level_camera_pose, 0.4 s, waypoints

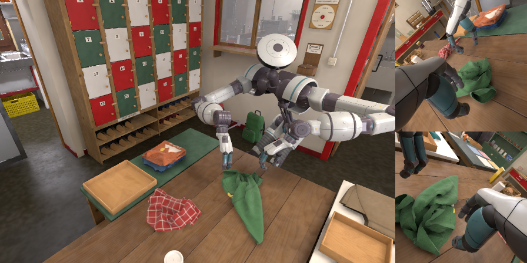R 169 773 981, 1 100 1, 2 1 -100, 52, tips 21 22 153, 30 94 155, 5 93 154. L 400 755 944, 1 100 0, 97 -1 26, 42, tips 22 -27 153, 29 -89 155, 5 -89 155. Base. Camera 902, 1 51 86, 100 -2 0
R542693495501600501502501400052t500500500i500500500m500500500 L600689486501600500597499526042t500500500i500500500m500500500 B500500500

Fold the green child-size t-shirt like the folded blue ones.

R545703486500600501479501402053t500499500m500501500 L592704503500600501600500492042t500499500
